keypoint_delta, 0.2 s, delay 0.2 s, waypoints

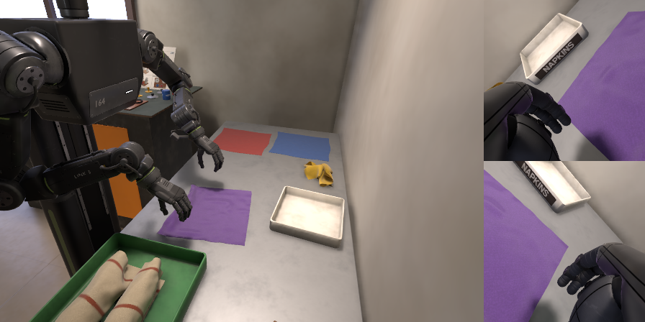R -173 493 598, 2 100 0, 99 -2 -12, 44, tips 13 11 104, 18 67 105, 3 68 106, -11 67 102, -23 69 91. L -107 493 859, 2 100 -1, -93 2 38, 43, tips 13 -12 105, 18 -67 105, 3 -68 105, -10 -67 102, -23 -69 92. Base. Camera 1383, 1 48 88, 100 -3 0

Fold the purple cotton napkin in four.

R531530500508499499488501501t500503500i500498500m500498500r500499500l500499500 L510525490506500490494500510t501496500i500502500m500501500r500501500l500501500 B501500500
